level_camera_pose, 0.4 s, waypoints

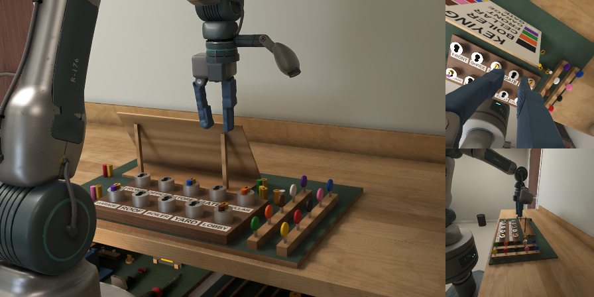R -9 313 1161, 0 100 0, 94 0 -33, 30. Camera 498, -1 30 95, 100 5 0
R498578540500600500594500467030

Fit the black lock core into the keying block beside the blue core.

R481573573500600500599500489030
